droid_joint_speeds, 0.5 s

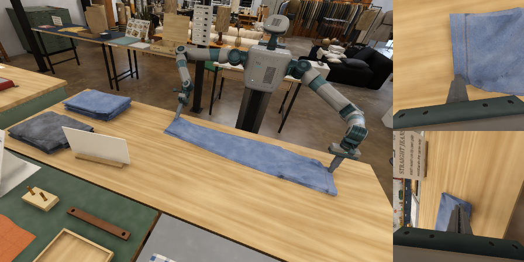R joints 30 87 -60 123 -161 37 -19, 564 -499 853, 76 0 -65, -65 -4 -76, 3. L joints 51 55 -44 84 -113 97 -161, 633 502 840, 6 0 -100, 1 -100 0, 0. Torso joints 683. Base. Camera 1602 -25 1617, -76 -23 -61, -35 93 8

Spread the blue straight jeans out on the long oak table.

[-0.02, 0.01, -0.01, 0.01, -0.05, -0.01, 0.06, 0.98, 0.00, 0.00, 0.00, 0.00, 0.00, 0.00, 0.00, 0.99, 0.000, 0.000, 0.000, 0.000]
